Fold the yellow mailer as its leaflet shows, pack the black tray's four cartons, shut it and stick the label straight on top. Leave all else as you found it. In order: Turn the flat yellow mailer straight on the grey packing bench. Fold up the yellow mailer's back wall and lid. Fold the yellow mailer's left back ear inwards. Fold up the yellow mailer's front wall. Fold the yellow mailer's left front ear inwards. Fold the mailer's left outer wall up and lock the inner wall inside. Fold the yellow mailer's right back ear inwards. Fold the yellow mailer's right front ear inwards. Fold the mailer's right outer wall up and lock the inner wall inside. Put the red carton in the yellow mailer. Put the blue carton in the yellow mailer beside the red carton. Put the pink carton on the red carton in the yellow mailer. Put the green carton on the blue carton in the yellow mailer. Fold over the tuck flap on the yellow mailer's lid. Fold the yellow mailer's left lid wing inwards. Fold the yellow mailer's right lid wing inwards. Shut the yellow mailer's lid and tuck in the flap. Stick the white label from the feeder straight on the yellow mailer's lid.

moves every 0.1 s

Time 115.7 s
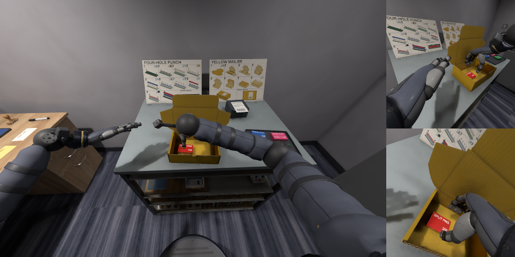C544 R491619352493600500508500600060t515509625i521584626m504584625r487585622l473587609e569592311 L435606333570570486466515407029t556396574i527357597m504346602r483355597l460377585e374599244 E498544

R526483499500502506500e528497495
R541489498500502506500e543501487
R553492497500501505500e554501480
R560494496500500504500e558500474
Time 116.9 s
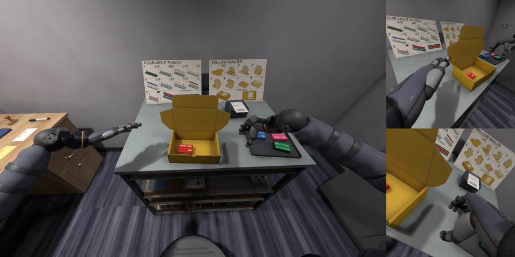C544 R562613349483599498494501600060t515509625i521584626m504584625r487585622l473587609e628579272 L435607333570570486466515407029t556396574i527357597m504346602r483355597l460377585e373600244 E498544

R553505524500504495500
R548508533500508494500
R542509539500511492500
R538510543500513491500
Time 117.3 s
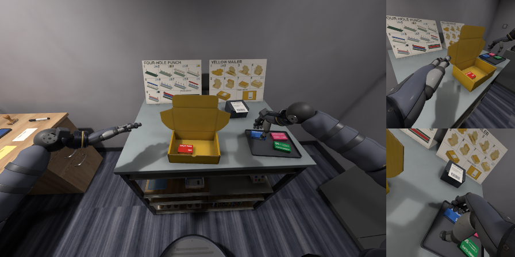C544 R582616364493600499507502600060t515509625i521584626m504584625r487585622l473587609e628578271 L435607333570570486466515407029t556396574i527357597m504346602r483355597l460377585e373600244 E498544

R529508538500512492500
R519506528501510494500
R510503517501506496500
R504501506501503498500
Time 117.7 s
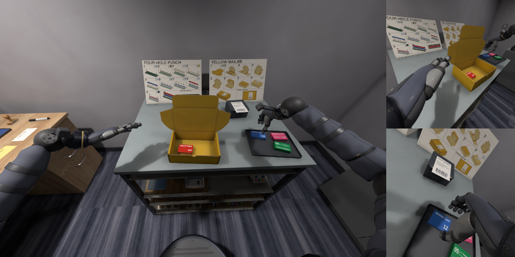C544 R591618374500600500519500598060t515509625i521584626m504584625r487585622l473587609e623581279 L435607333570570486466515407029t556396574i527357597m504346602r483355597l460377585e374600243 E498544

hold
hold
R499500500
R500505500
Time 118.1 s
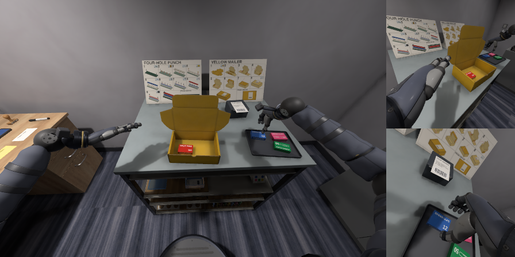C544 R590618374500600500519500598060t515509625i521584626m504584625r487585622l473587609e623581279 L435607333570570486466515407029t556396574i527357597m504346602r483355597l460377585e374600244 E498544

R500513500e500501500
R500522500e500503499
R500530500500501500500
R500532500
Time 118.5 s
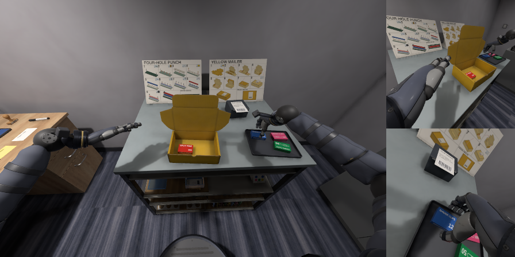C544 R590629374500600500520500598060t515509625i521584626m504584625r487585622l473587609e623582278 L435606333570570486466515407029t556396574i527357597m504346602r483355597l460377585e374599244 E498544

R500526500
R500516500
hold
R500501500
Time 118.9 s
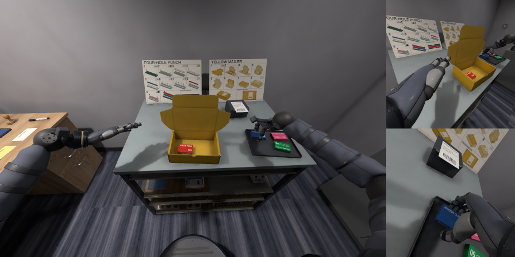C544 R591635375500600500520500598060t515509625i521584626m504584625r487585622l473587609e622585278 L435606333570570486466515407029t556396574i527357597m504346602r483355597l460377585e374599244 E498544

hold
R500500500
Rt500506500i500493500m500492500r500492500l500494500
Ri500490500m500490500r500489500
Ri500494500m500495500r500495500l500494500
Rt500504500i500495500m500496500r500496500l500494500
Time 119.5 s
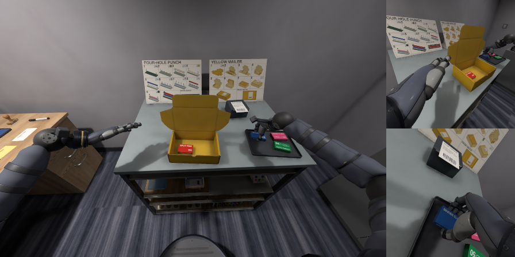C544 R591635374500600500520500598047t515514625i521576626m504576625r487577622l473580609e622585278 L435606333570570486466515407029t556396574i527357597m504346602r483355597l460377585e374599244 E498544

Rt500504500
Rt500500499i500498500m500499500r500496500l500496500
Rt500504499i500497499r500495500l500495500
Rt500509499i500495499m500498499
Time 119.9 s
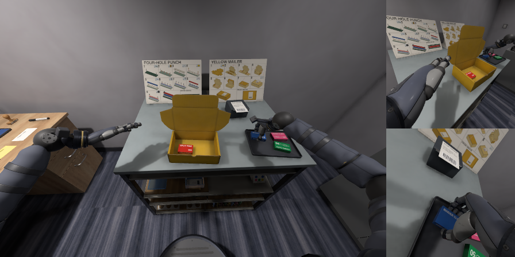C544 R591635374500600500520500598045t515514624i521575625m504575625r487573622l473574609e622585278 L435606333570570486466515407029t556396574i527357597m504346602r483355597l460377585e374599244 E498544

Rt501512499i500494499r500498499
Rr500498499
Rt500513499i500493499m500497500l500498500
Rm500496500r500499500
